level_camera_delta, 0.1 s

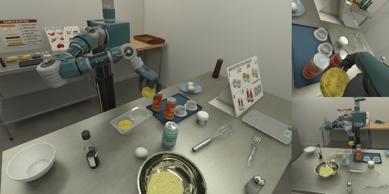R 27 390 665, 0 100 0, 99 0 -13, 66, tips 15 6 124, 23 87 125, 7 88 125, -10 43 56, -22 42 50. Base. Camera 568, 2 55 84, 100 -3 0

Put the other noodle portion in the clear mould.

R471536477500498500485t501515499i500493500m500491499r500500500l500500500 B500500500
